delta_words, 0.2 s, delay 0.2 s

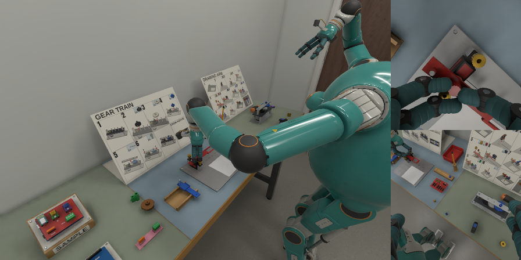R 524 184 997, -63 78 -4, 6 9 99, 126, tips 0 -75 146, 12 74 147, -12 74 147. L 1 530 660, 1 100 0, 3 0 100, 0, tips 0 11 129, 12 -13 131, -12 0 127. Base. Camera 589, -1 51 86, 100 2 0

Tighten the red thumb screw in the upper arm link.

R near 1 L down 1 near 2 ccw 2t500495498i500505498m500501499 B500500500
